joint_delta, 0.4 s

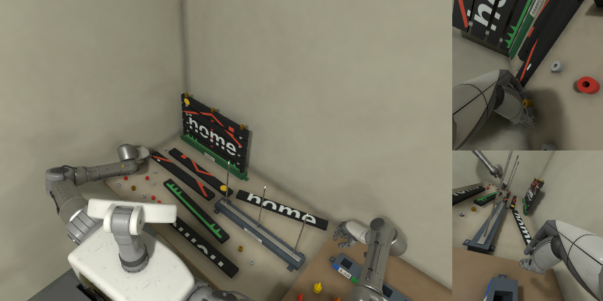R joints 47 60 -29 67 113 -77 -57, 690 -411 138, -2 24 -97, 42 88 21, 4, tips 16 36 135, 17 65 136, 7 47 80, -11 43 71. L joints 20 71 -41 86 33 -37 24, 631 642 5, 6 40 -91, -99 14 -1, 6, tips 17 -36 122, 18 -69 123, 7 -47 76, -11 -43 68. Torso joints 702. Base. Camera -178 -397 1270, 62 39 -68, 56 -83 4

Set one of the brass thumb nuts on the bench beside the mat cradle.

R500501500501500500500501t500500500i500500499m500500501r500500500 L500509501514506490501494t500496499i501505499m500500495r500499495 B500500500
